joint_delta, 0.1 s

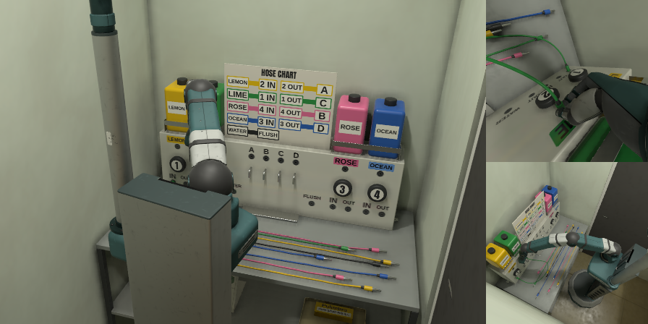R joints -35 64 57 37 -82, 663 390 252, 54 -35 -77, -18 84 -51, 1, tips 18 35 124, 17 58 126, 7 45 63. Torso joints 820. Base. Camera -812 -524 1072, 80 40 -45, 45 -89 1

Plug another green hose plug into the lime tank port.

R500486526482500499t500505499i500495498m500500500 B500500500
